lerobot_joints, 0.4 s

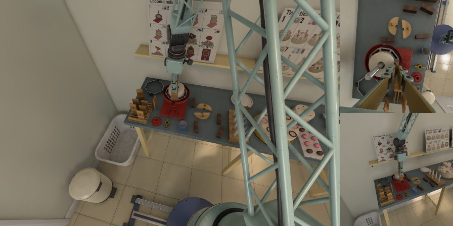R joints -27 42 105 1 32 -63, 711 346 196, 1 1 -100, -100 1 -1, 9. Torso joints 264. Base. Camera 51 226 844, 58 13 -81, 22 -97 0
{"j1.pos": -26.8, "j2.pos": 42.0, "j3.pos": 105.3, "j4.pos": 0.6, "j5.pos": 32.2, "j6.pos": -63.3, "grip.pos": 5, "t1.pos": 263.9, "forward.pos": 0.0, "left.pos": 0.0, "turn_left.pos": 0.0}

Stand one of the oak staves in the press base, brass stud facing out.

{"j1.pos": -26.8, "j2.pos": 42.5, "j3.pos": 105.4, "j4.pos": 0.7, "j5.pos": 31.5, "j6.pos": -63.4, "grip.pos": 0, "t1.pos": 263.9, "forward.pos": 0.0, "left.pos": -0.2, "turn_left.pos": 0.0}
